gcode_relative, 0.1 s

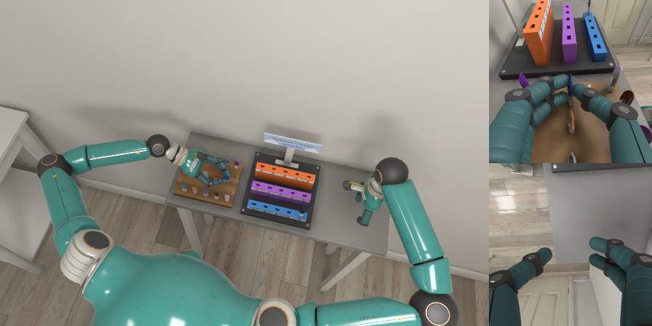R 454 -371 179, 1 0 -100, 99 11 1, 44, tips 0 -31 145, 12 30 146, -12 31 147. L 463 51 58, 9 -87 -48, -99 -5 -10, 2, tips 0 10 146, 12 -9 147, -12 -9 147. Base. Camera -31 -174 1198, 44 14 -89, 34 -94 2

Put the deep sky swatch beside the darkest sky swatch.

T1 G91 G1 X0.0 Y0.0 Z0.0 A0.0 B0.0 C0.0 S44.6
T2 G91 G1 X-4.1 Y-13.0 Z6.8 A0.0 B0.0 C0.0 S0.0
T2 M100 (thumb) 0.0 -2.0 -0.6
T2 M100 (index) 0.0 0.9 -0.6
T2 M100 (middle) 0.0 1.0 -0.7
